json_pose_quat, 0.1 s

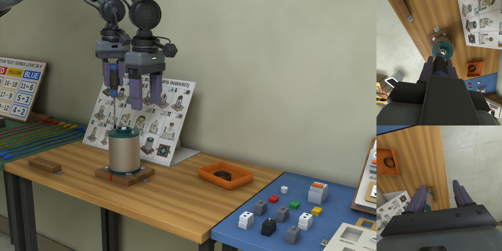R 384 -276 288, 1 0 -100, -93 -37 -1, 62. L 421 -4 293, 0 1 -100, 98 -20 0, 30. Base. Camera -109 -1184 514, 54 80 -27, 83 -56 1
{"right": {"position": [0.384, -0.276, 0.288], "rotation": [0.001, -0.828, 0.561, -0.003], "gripper": 0.062}, "left": {"position": [0.421, -0.004, 0.293], "rotation": [0.004, -0.774, -0.634, -0.001], "gripper": 0.030}, "base": [0.000, 0.000, 0.000]}

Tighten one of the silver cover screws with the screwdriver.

{"right": {"position": [0.383, -0.276, 0.288], "rotation": [0.000, -0.828, 0.561, -0.003]}, "left": {"position": [0.420, -0.004, 0.292], "rotation": [0.003, -0.774, -0.633, -0.002], "gripper": 0.001}}
